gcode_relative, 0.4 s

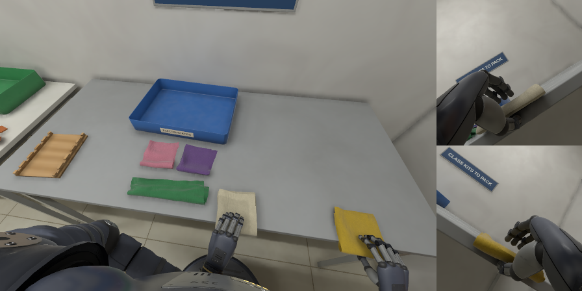R 294 -416 10, 87 14 -47, 46 8 88, 38, tips 15 21 124, 21 74 125, 4 74 125, -13 72 122, -28 74 109. L 284 -23 17, 85 -26 -47, -45 13 -88, 39, tips 15 -20 124, 21 -73 125, 5 -75 125, -12 -73 122, -27 -77 109. Base. Head 10 52. Camera 124 13 641, 60 11 -79, 17 -98 0

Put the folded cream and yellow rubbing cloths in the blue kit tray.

T1 G91 G1 X-3.9 Y-0.9 Z1.5 A0.0 B0.0 C0.0 S24.4
T1 M100 (thumb) 0.2 4.5 0.0
T1 M100 (index) 0.0 -6.4 0.0
T1 M100 (middle) 0.0 -6.3 0.0
T1 M100 (ring) 0.0 -5.4 0.0
T1 M100 (little) -0.1 -5.6 0.0
T2 G91 G1 X-2.7 Y0.8 Z-1.5 A0.0 B0.0 C0.0 S28.3
T2 M100 (thumb) 0.1 -3.4 0.0
T2 M100 (index) 0.0 5.6 0.0
T2 M100 (middle) -0.5 5.0 0.0
T2 M100 (ring) 0.0 4.8 0.0
T2 M100 (little) -0.1 6.4 0.0
